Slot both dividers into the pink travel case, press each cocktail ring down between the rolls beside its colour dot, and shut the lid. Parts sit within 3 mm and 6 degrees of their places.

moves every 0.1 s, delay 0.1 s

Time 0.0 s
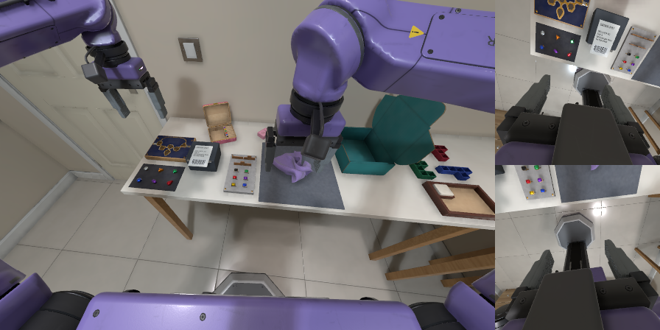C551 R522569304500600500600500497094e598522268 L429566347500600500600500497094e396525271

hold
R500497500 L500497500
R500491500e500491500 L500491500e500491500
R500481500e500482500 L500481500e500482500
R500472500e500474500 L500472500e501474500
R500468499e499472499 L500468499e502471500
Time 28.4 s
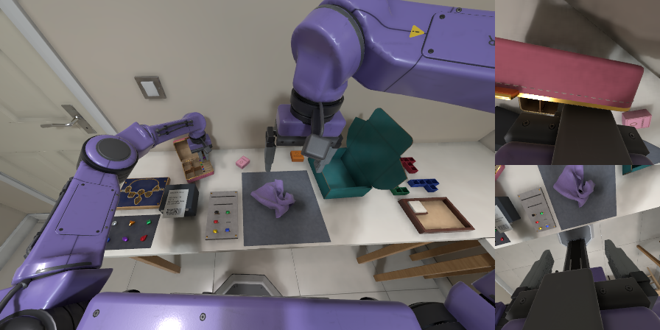C551 R522569304500600500600500497094e598522268 L445654385499600503591500542015e423569308

L500501500500500500507
hold
hold
L500495500
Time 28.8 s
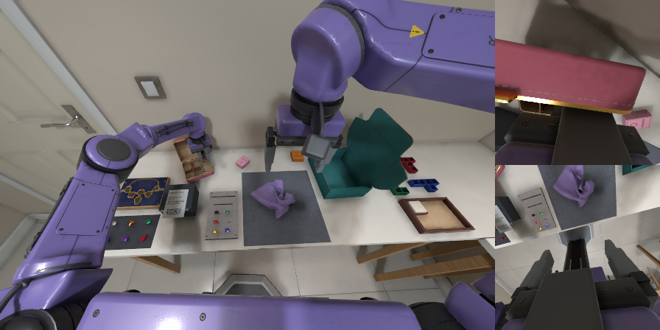C551 R522569304500600500600500497094e598522268 L445654385499600503591500542022e423569308

L500487500
L503476494500501500500
L510467482500502500500e483469492
L518465468499504500500
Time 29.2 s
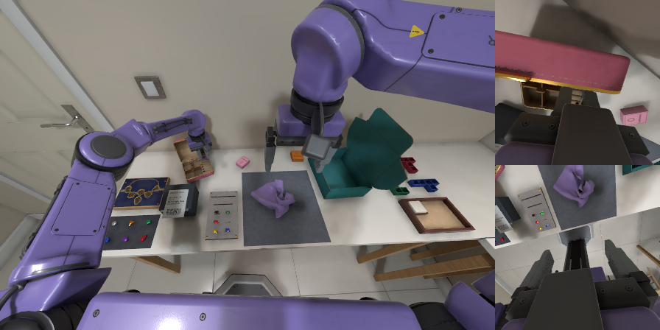C551 R522569304500600500600500497094e598522268 L446650384499600503591500542022e422566308

L525473454499506500500
L529484445499508500508
L531494441499508500500e484469484
L531498439499508500500e487475486
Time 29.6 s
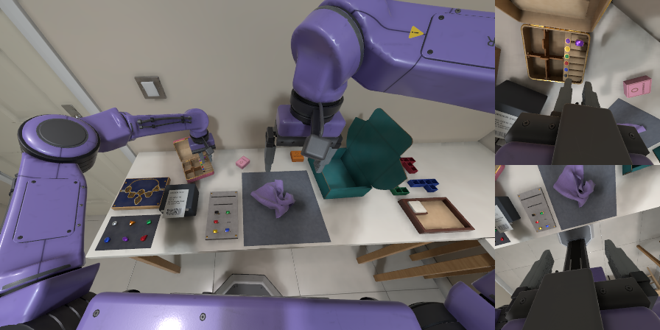C551 R522569304500600500600500497094e598522268 L454641369499600503594500535030e415553303

L529500438498508499500
L526500436498508499500
L522500435498508499500e493479486
L518500434499508500500e493480486
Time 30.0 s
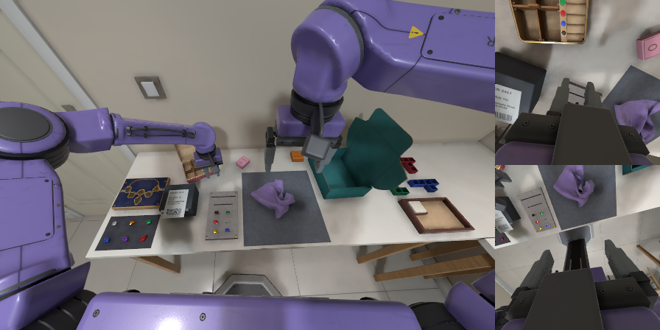C551 R522570304500600500600500497094e598522268 L463641348499600502596500526030e411544298

L514501433499508500500e493482486
L510501432499508500500e493482486
L507501431499508500500e493483485
L504501431498508500500e494484485
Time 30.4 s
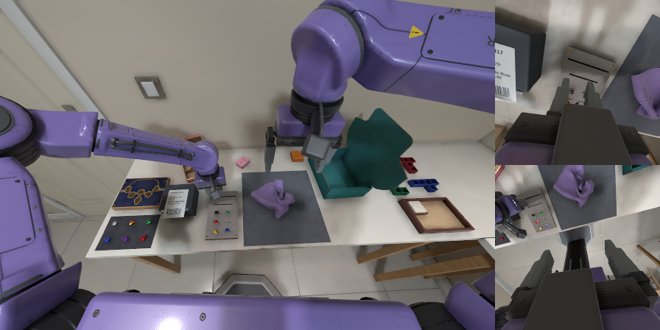C551 R522570304500600500600500497094e598522268 L468641326500600502598500517030e409538293

L502503432498508500500e497486487
L501508437498508500500e501489492
L501517447499507500500e508495501
L501523461499505500500e512502508
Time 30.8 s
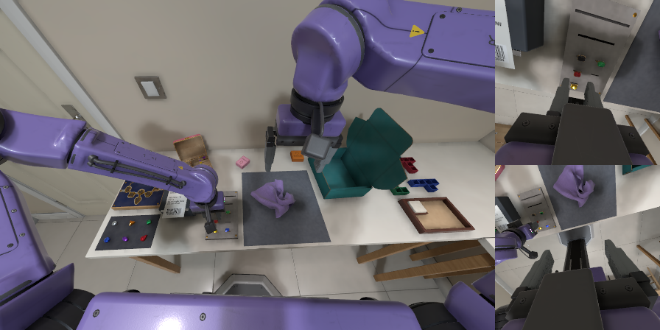C551 R522569304500600500600500497094e598522268 L469642304500600501600500508030e408532289

L501524478499503500500
L501518490
L500510498
L500504500
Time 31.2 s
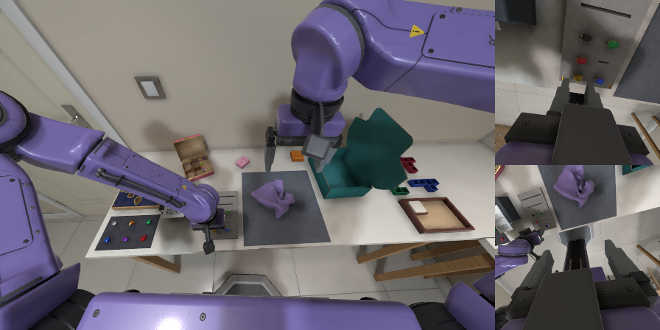C551 R522569304500600500600500497094e598522268 L469650296500600500600500504030e412533292

hold
hold
L500500500
L500501500500500500494
L500505499
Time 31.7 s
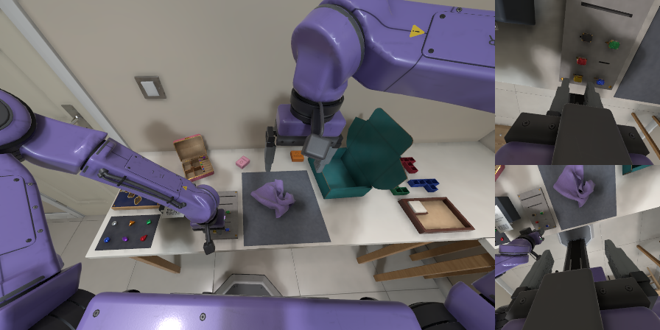C551 R522569304500600500600500497094e598522268 L469650296500600500600500504030e412534292

L500510498
L500513499
L500513499
L500510500
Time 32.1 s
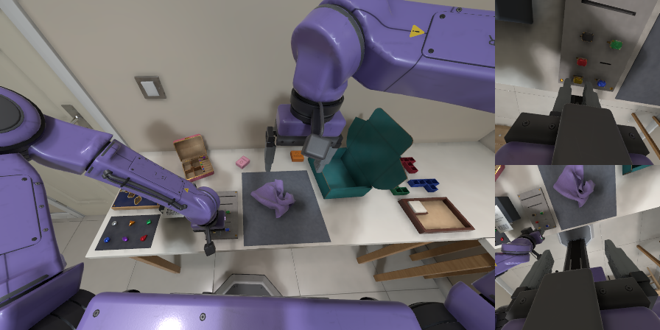C551 R522569304500600500600500497094e598522268 L469653296500600500600500505024e414535294

hold
hold
L500500499500500500476
hold
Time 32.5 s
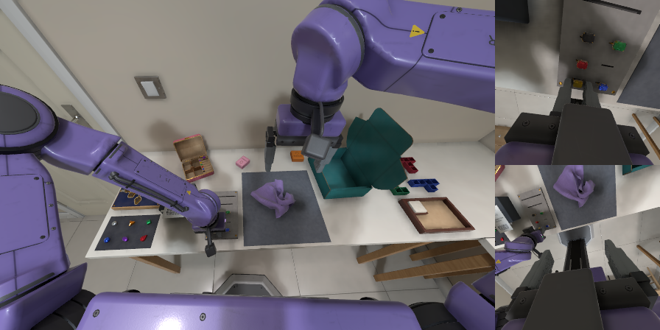C551 R522569304500600500600500497094e598522268 L469655296500600500600500504024e415536295

hold
hold
L500499500
L500492500
L500483501e488493491
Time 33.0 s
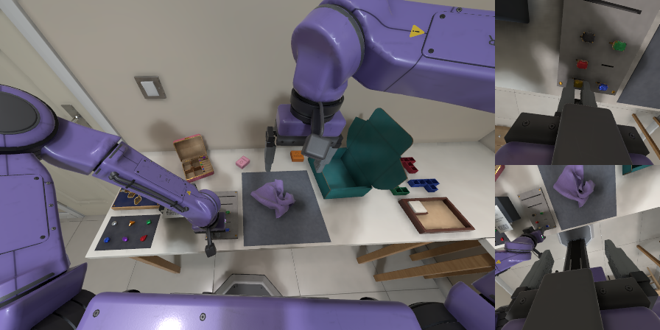C551 R522569304500600500600500497094e598522268 L469655296500600500600500504015e415536295

L498468508500499500500e479487482
L495458517500498500500e472485476
L491458532500495500500e472488476
L488466545500494500500e476497483
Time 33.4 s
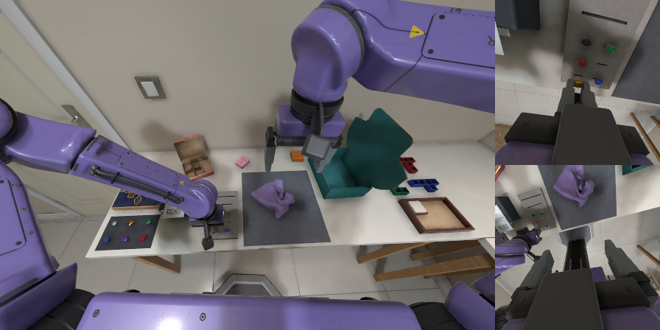C551 R522569304500600500600500497094e598522268 L468645299500600500600500506015e409533290

L485479556500492500500e484505494
L484489562500492500500e491510502
L483496565500492500500e497513509
L483499565500492500500e501515512
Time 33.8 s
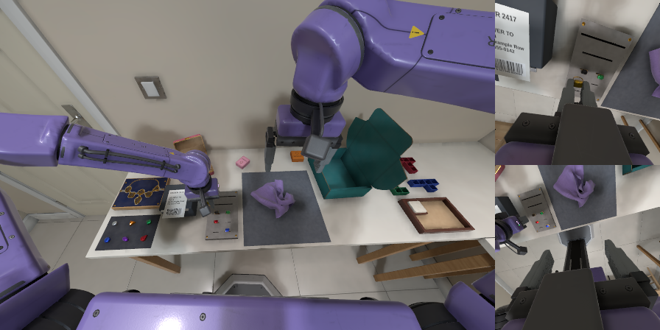C551 R522569304500600500600500497094e598522268 L463638318500600500599500515015e403533287

L483499565501492500500e504516514
L483500564501492500500e507517516
L483500564501492501500e510518517
L483500564501492501500e513520519
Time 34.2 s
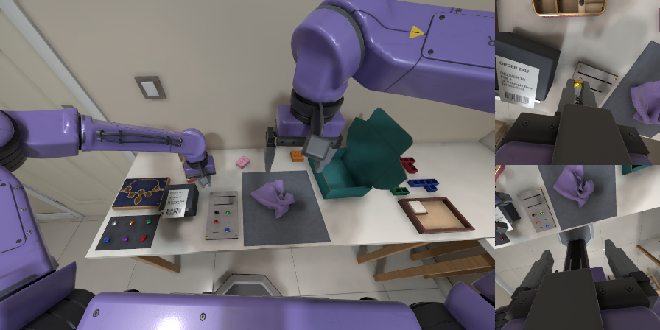C551 R522569304500600500600500497094e598522268 L458637339500600499597500524015e403538291

L483500565501492500500e516521520
L484500565501492500500e519523521
L484501564501492500500e522527522
L484504563501492500500e526532523
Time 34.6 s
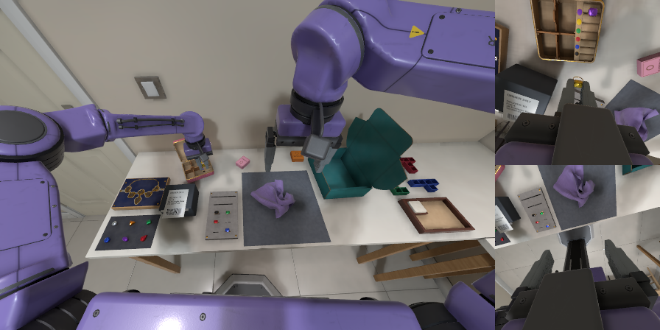C551 R522569304500600500600500497094e598522268 L452637361500600499594500533015e408545298

L486511555501492500500e527534521
L489518545501494500500e527535519
L493522528501496501500e520529513
L497521515
